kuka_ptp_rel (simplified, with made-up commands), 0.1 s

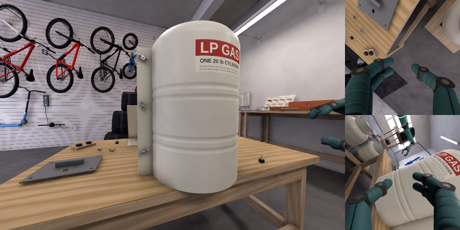R joints 59 100 -54 94 13 79 79, 447 -286 818, 0 100 0, 35 1 94, 40, tips 0 -29 146, 12 28 147, -12 28 146. L joints 3 97 40 55 106 -80 -61, 467 715 820, 43 -8 -90, -77 50 -41, 34, tips 0 26 146, 12 -25 147, -12 -25 147. Torso joints 261. Base. Head 6 3. Camera 172 9 853, 99 11 -4, 11 -99 0

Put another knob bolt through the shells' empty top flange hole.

R: PTP_REL {A1 -0.10, A2 0.10, A3 -0.01, A4 0.04, A5 0.09, A6 0.09, A7 -0.15}
R: GRIP(39.6)
L: PTP_REL {A1 -0.35, A2 -0.23, A3 0.81, A4 0.37, A5 -0.44, A6 -0.18, A7 0.24}
SET_base({forward 17.3, left 7.2, turn_left -2.49})
